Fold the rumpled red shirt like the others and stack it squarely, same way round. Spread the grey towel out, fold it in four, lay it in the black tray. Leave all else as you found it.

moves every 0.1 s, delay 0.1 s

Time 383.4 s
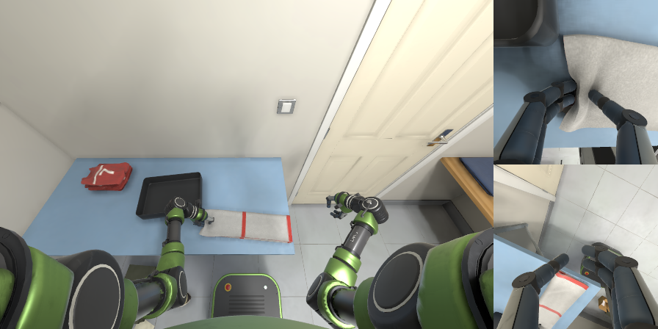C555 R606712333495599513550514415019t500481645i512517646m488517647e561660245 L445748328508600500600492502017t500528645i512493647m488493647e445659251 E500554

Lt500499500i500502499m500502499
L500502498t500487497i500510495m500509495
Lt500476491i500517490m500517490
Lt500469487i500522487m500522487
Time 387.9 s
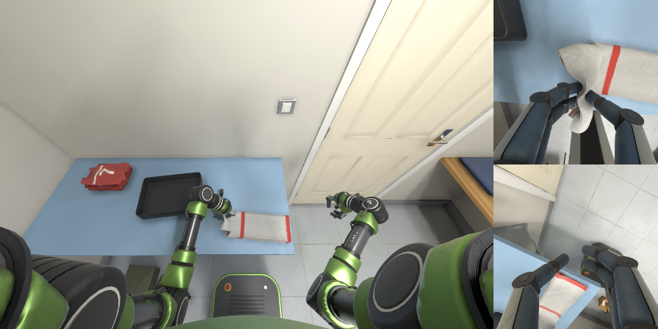C555 R606712333495599513550514415019t500481645i512517646m488517647e561660245 L476715325494600501600506498001t500520643i512501644m488502644e447660240 E500554

L537490496501501504500
L537492497501501504500m500518490
L538494496500501504500
L538496496500501504500
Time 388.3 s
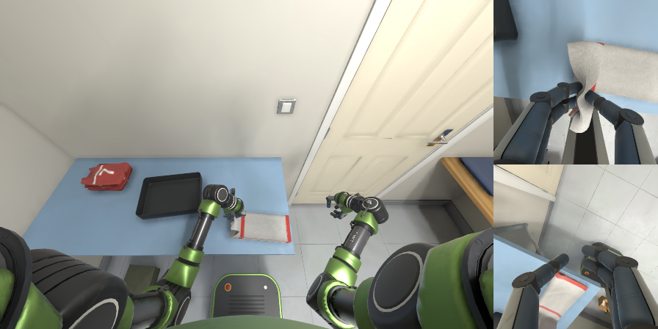C555 R606712333495599513550514415019t500481645i512517646m488517647e561660245 L488712324489599501599511497001t500520643i512501645m488502644e448660244 E500554

L539498496500501504500
L538499496500501504500
L539500496500501504500m500518489
L538501496500501504500
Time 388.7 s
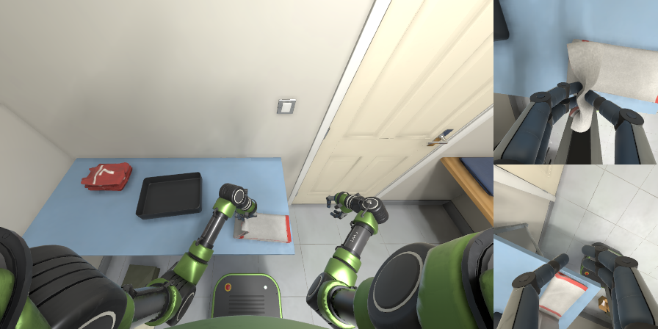C555 R606712333495599513550514415019t500481645i512517646m488517647e561660245 L501711324484599501599517496001t500520643i512501645m488502644e451659249 E500554

L538502496501501504500
L538505495500501504500
L538507496501501504500
L537509496500501504500
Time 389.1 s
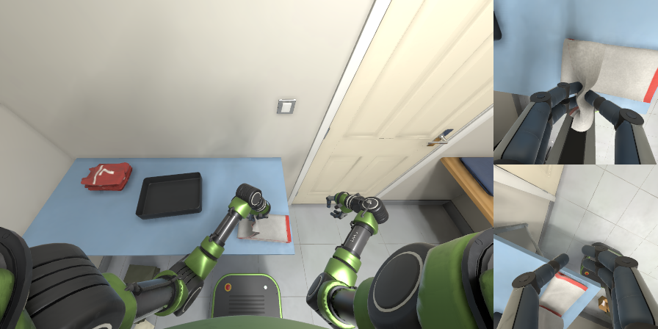C555 R606712333495599513550514415019t500481645i512517646m488517647e561660245 L512712323479598502598521495001t500520643i512501645m488502644e455659253 E500554

L536511496500501503500
L535513496500501503500t500476489
L534515496500501503500
L533517496501501503500i500520488
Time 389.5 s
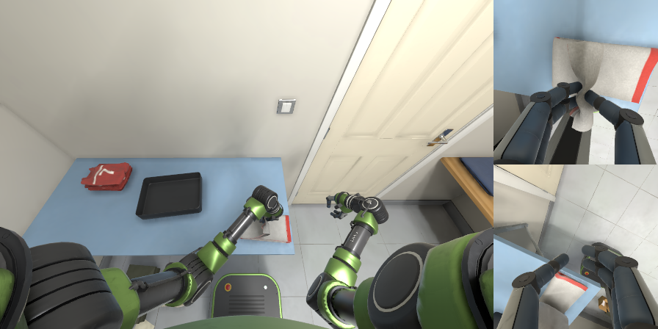C555 R606712333495599513550514415019t500481645i512517646m488517647e561660245 L525717322474597502596526494001t500520643i512501645m488502644e464656259 E500554

L532519496501501503500
L530522496501501503500
L527524496500501503500
L523523497500501502500
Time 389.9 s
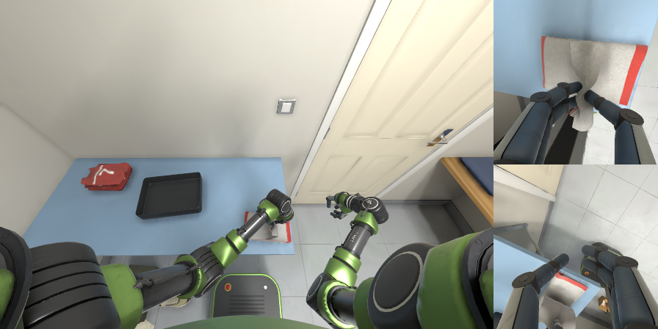C555 R606712333495599513550514415019t500481645i512517646m488517647e561660245 L534722321470595502595530493001t500520643i512501645m488502644e470654263 E500554

L519521497500501502500t500476489
L513517498
L509513498
L504508499
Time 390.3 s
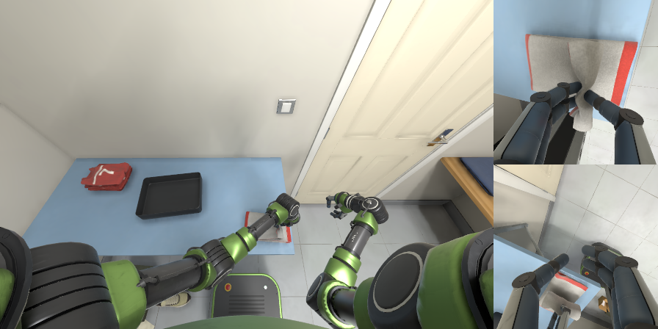C555 R605712333495599513550514415019t500481645i512517646m488517647e560660245 L541730320467594502594533492001t500519643i512501645m488502645e478651267 E500554

hold
hold
hold
hold
L500503499500500501500
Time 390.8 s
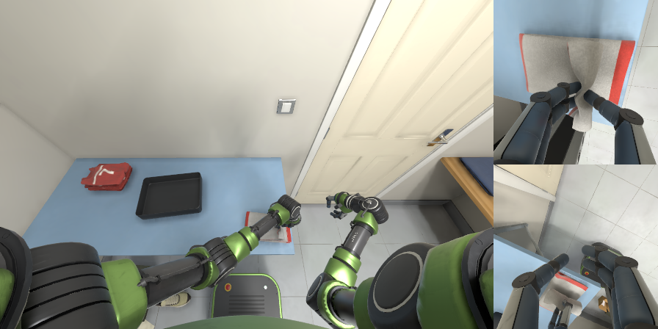C555 R605712333495599513550514415019t500481645i512517646m488517647e560660245 L543732320467595503594533492001t500519643i512501645m488502645e479650267 E500554

L501507499500500502500
L503512498501500503500
L504516498501500504500
L504519498501500505500
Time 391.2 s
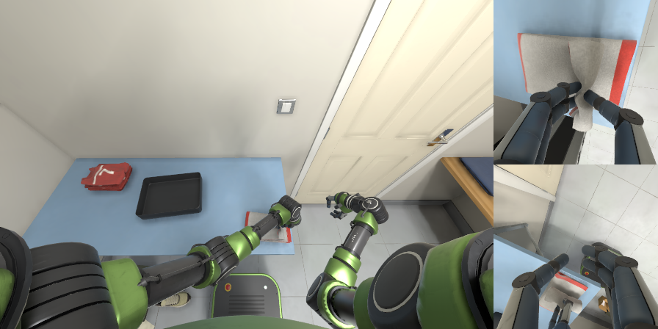C555 R606712333495599513550514415019t500481645i512517646m488517647e561660245 L543734320465594503593535492001t500519643i512501645m488502645e482648269 E500554

L504519498500500505500
L503516498500500504500
L502513498
L501508498501500501500
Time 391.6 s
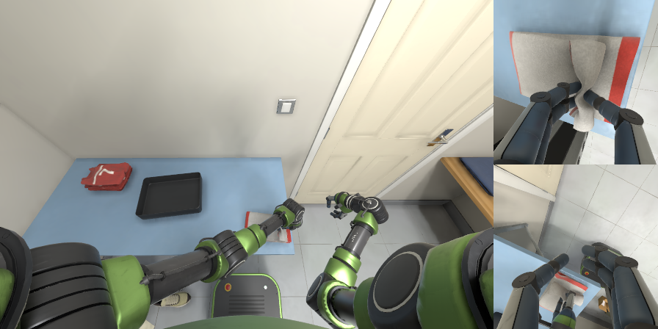C555 R605712333495599513550514415019t500481645i512517646m488517647e560660245 L544740320460592503591540492001t500519643i512501645m488502645e489644273 E500554

hold
hold
hold
hold
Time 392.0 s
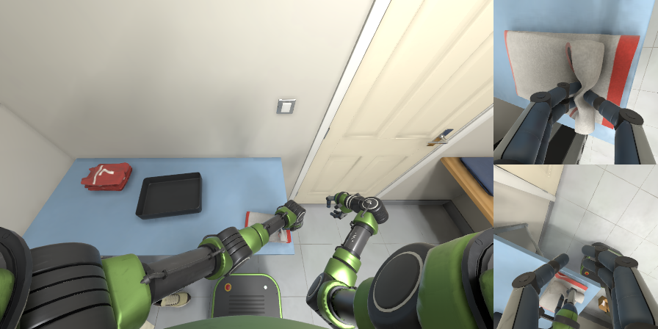C555 R605712333495599513550514415019t500481645i512517646m488517647e560660245 L545742320460591504591541493001t500519643i512501645m488502645e490643273 E500554

Lt500478491i500517490m500515491
Lt500488497i500501497m500499498
Lt500500502i500483501m500482502
Lt500505503i500478501m500478502
Lt500508503i500479501m500478501
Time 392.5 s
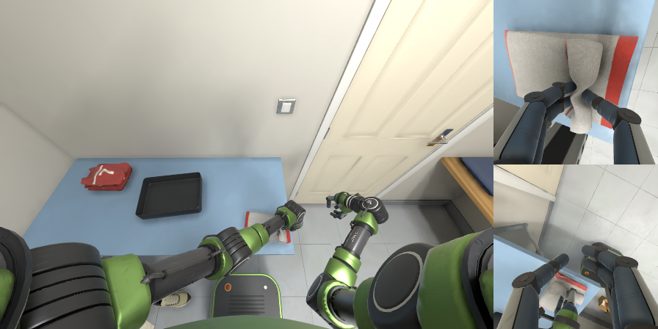C555 R605712333495599513550514415019t500481645i512517646m488517647e560660245 L545742320460591504591541493015t500519644i512487646m488488646e490643273 E500554

Lt500507502i500488500m500487500
Lt500505501i500496500m500495500
Li500501500m500501500
Lt500500499m500501500
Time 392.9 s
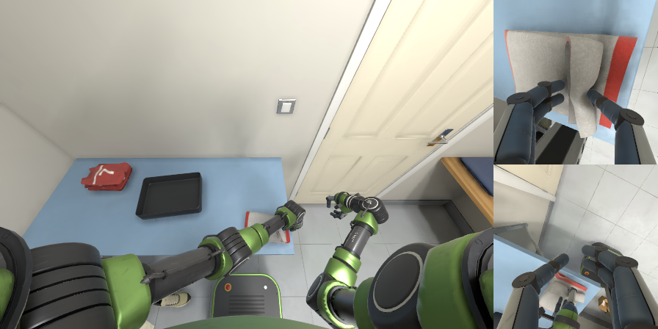C555 R605712333495599513550514415019t500481645i512517646m488517647e560660245 L545742320459591504591541493033t500527646i512476646m488476646e490643273 E500554

Lt500498499m500501500
L501499499
L504498499499501498500
L508497498499501495500t500499500
L513497498499500492500
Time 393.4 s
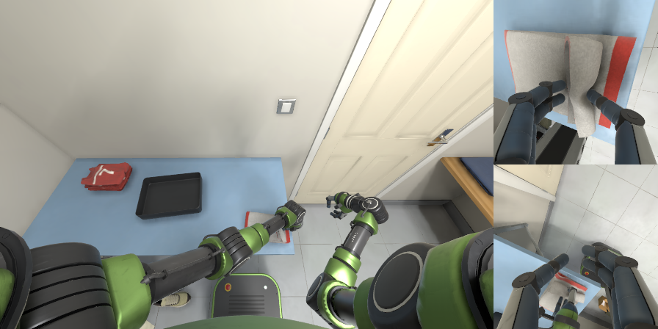C555 R605712333495599513550514415019t500481645i512517646m488517647e560660245 L546742320460592503591540492031t500525645i512477646m488477646e490643273 E500554

L516496498499500491500
L518496498499500490500
L519496498499500490500
L519497497499500489500
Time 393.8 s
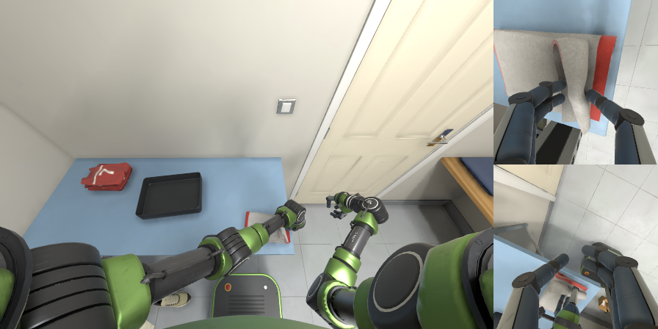C555 R605712333495599513550514415019t500481645i512517646m488517647e560660245 L551741319469595502595531491030t500524645i512477646m488477646e490643273 E500554

L519497497499500489500
L519496497499500489500
L517494498499500489500
L516490499499499489500
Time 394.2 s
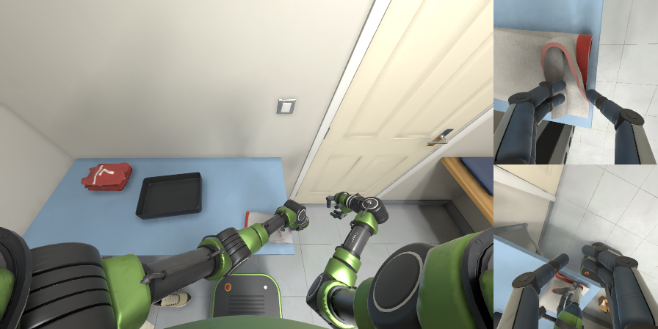C555 R605712333495599513550514415019t500481645i512517646m488517647e560660245 L558740318481598501598519491030t500524645i512477646m488477646e489644273 E500554

L513486499499498489500
L510483499500498490500
L506481499500498492500
L504479499500498493500
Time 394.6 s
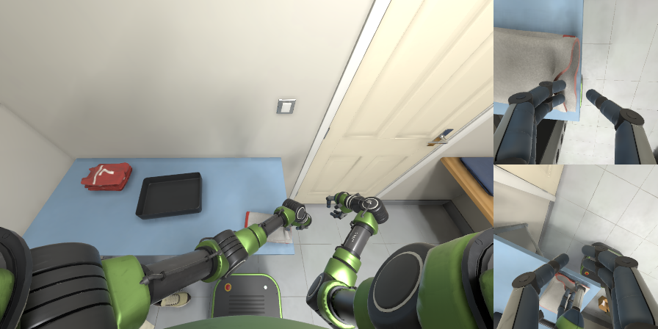C555 R605712333495599513550514415019t500481645i512517646m488517647e560660245 L562737318491600500599509492030t500524645i512477646m488477646e486646271 E500554

L502480499499499494500
L501483499499499495500
L499488499
hold
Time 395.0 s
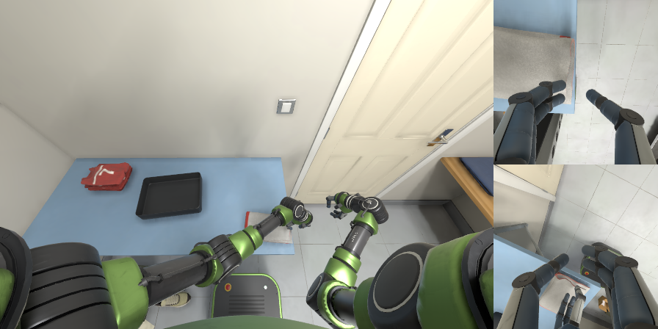C555 R605712333495599513550514415019t500481645i512517646m488517647e560660245 L564730318499600500600501494030t500524645i512477646m488477646e482649269 E500554

hold
L499499499
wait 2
L494498500500500498500t500509500i500491500m500491500
L488496500t500512500i500488500m500488500
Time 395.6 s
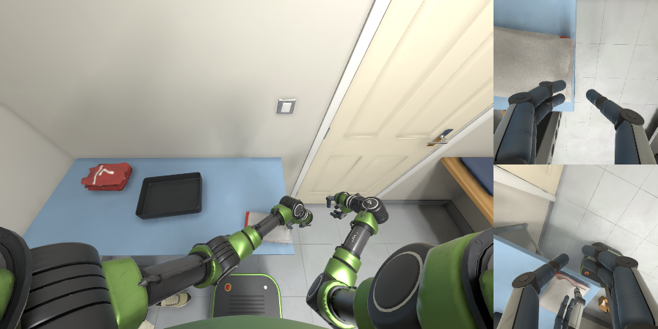C555 R605712333495599513550514415019t500481645i512517646m488517647e560660245 L564729319499600499600501494031t500525645i512477646m488477646e481649268 E500554

L479494501500500496500
L471492502500500495500
L462491503500500493500
L455490503500500492500
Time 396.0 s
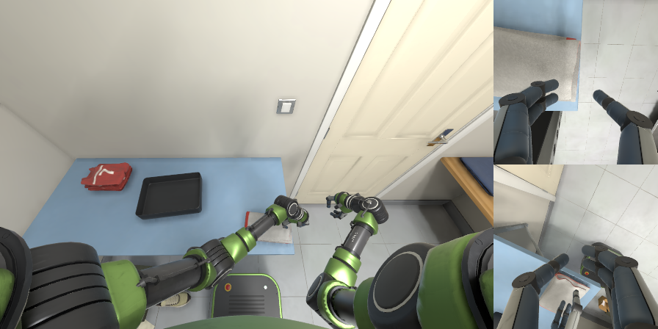C555 R605712333495599513550514415019t500481645i512517646m488517647e560660245 L557728319504600499600496494053t500536645i512466647m488465646e473653264 E500554

L450491504500500492500
L448493504500500491500
L448495504500500491500
L448497504499500491500
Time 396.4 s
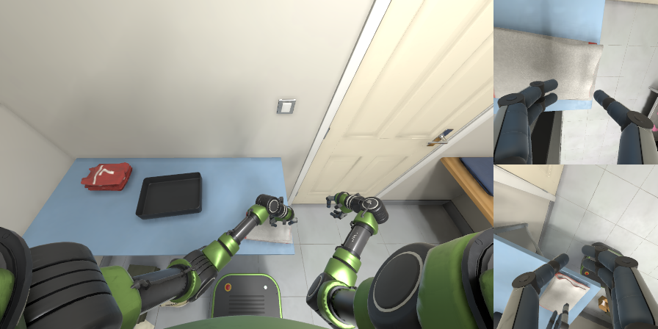C555 R606712333495599513550514415019t500481645i512517646m488517647e561660245 L542725321513599499599487494054t500536645i512465647m488465646e460658257 E500554

L448498504499500490500
L447500504499500490500
L447502503500500488500
L448505503500500488500
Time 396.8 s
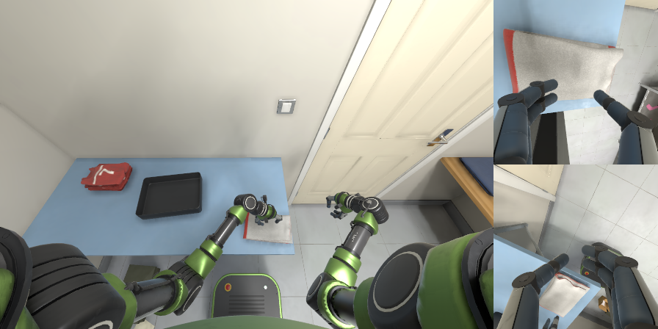C555 R606712333495599513550514415019t500481645i512517646m488517647e561660245 L526724322524597498597475494054t500536645i512465647m488465646e452659250 E500554

L448508503500500487500
L449510504499501487500
L449513503499501487500
L451514504499501487500
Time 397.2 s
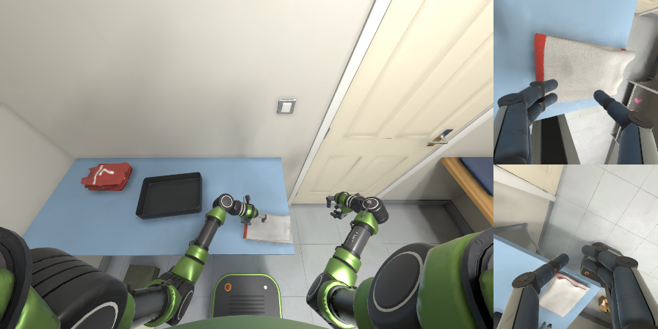C555 R606712333495599513550514415019t500481645i512517646m488517647e561660245 L512726323537593498593463494054t500536645i512465647m488465646e449660246 E500554

L455515502500500489500
L462513502500500491500
L470511501500500493500
L478508501500500495500
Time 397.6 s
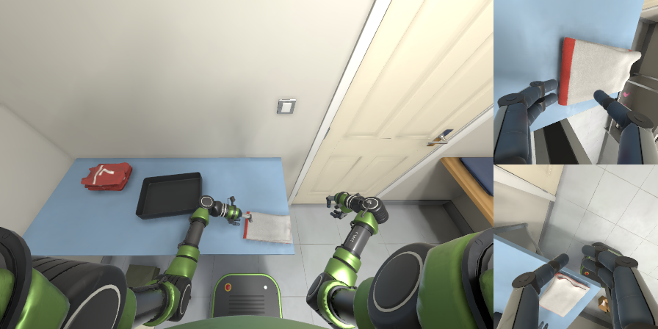C555 R606712333495599513550514415019t500481645i512517646m488517647e561660245 L496731325550587497586450494054t500536645i512465647m488465646e448660247 E500554

L487505500500500497500
hold
hold
L499500499
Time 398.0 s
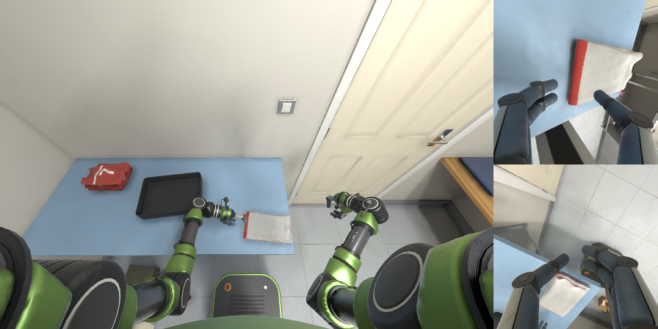C555 R606712333495599513550514415019t500481645i512517646m488517647e561660245 L492733325553585497584447494054t500536645i512465647m488465646e447660249 E500554

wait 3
L503499500500500502500
L506500500500500504500t500494499i500504499m500504499
L511500500500501508500t500498500i500502500m500502500
L515502499500501511500t500492499i500506499m500506499
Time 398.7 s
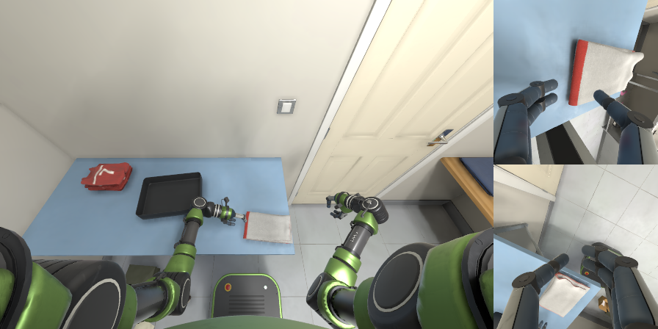C555 R606712333495599513550514415019t500481645i512517646m488517647e561660245 L493733325551586497586449494049t500533645i512467646m488467646e448660249 E500554

L518503500501502513500t500501501i500500501m500500501
L518505499501502515500
L517506500502502515500
L516508500502501516500
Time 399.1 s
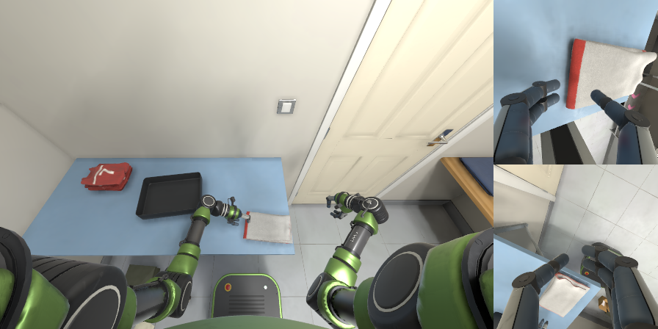C555 R606712333495599513550514415019t500481645i512517646m488517647e561660245 L498735325538593497592462492048t500533646i512468647m488468647e449660249 E500554

L514511500502501515500
L512513500501501514500
L509516499
L507519499
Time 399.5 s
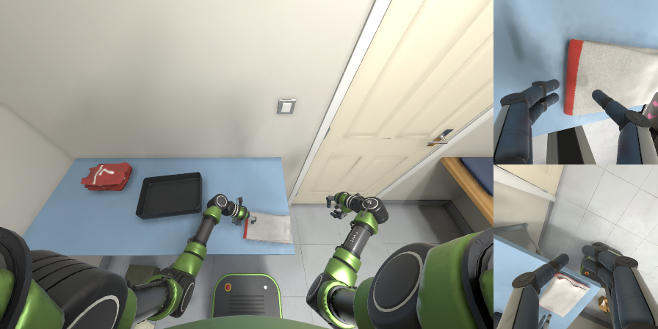C555 R606712333495599513550514415019t500481645i512517646m488517647e561660245 L502739326521598497597478490049t500534646i512468647m488467647e450659251 E500554

L504518498
L502515499
L500509499
hold
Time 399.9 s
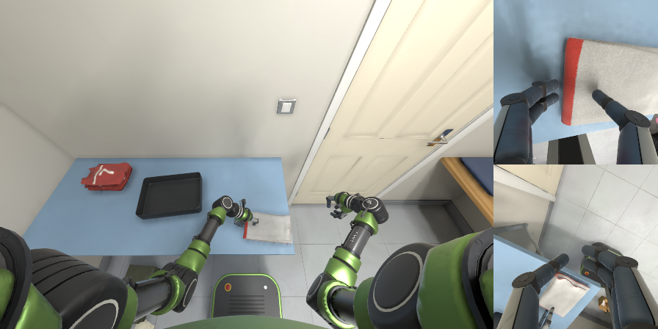C555 R606712333495599513550514415019t500481645i512517646m488517647e561660245 L504744325519598497598481490049t500534646i512468647m488467647e451659253 E500554

hold
hold
hold
L500501499
hold
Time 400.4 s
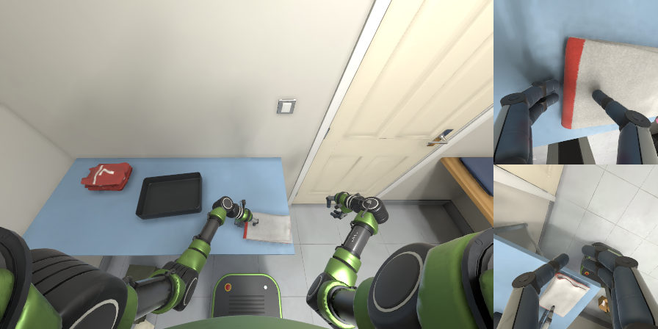C555 R606712333495599513550514415019t500481645i512517646m488517647e561660245 L504745325519598497598480490049t500534646i512468647m488467647e451659253 E500554

L500502499
L499503499
L499503499
L499503499
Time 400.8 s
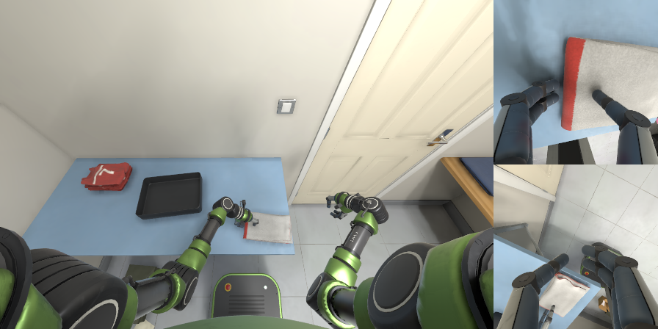C555 R606712333495599513550514415019t500481645i512517646m488517647e561660245 L504746325520598497598480490049t500534646i512468647m488467647e451659254 E500554

L499503499
hold
hold
L500502499t500500499i500499500
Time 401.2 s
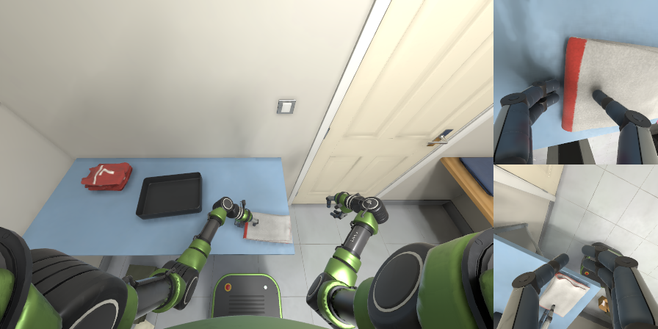C554 R606712333495599513550514415019t500481645i512517646m488517647e561660245 L504746326519598498598481490049t500534645i512468647m488468647e451659254 E500554

Lt500499499
hold
L500502499500500500500
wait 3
Lt500499501
Lt500496501i500504500m500505500
L499501499i500505500
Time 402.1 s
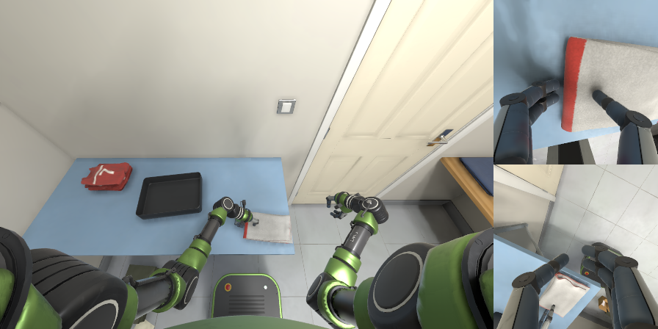C554 R606712333495599513550514415019t500481645i512517646m488517647e561660245 L504747326519598498598481490048t500533646i512468646m488468647e452659254 E500554

Lt500495500m500505500
Lt500494500i500505500m500505500
Li500505500m500505500
L499501498t500494499i500505500m500505500
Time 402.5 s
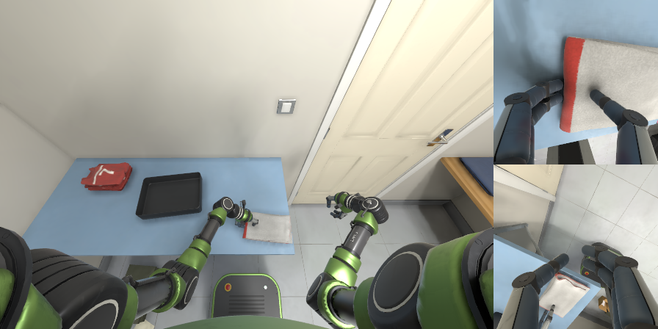C555 R606712333495599513550514415019t500481645i512517646m488517647e561660245 L504747326519598497598480490037t500529646i512474646m488474647e451659254 E500554

L499502499t500494499i500505500m500505500
Li500505500m500505500
Lt500495500i500505500m500505500
Lt500500501i500505500m500505500
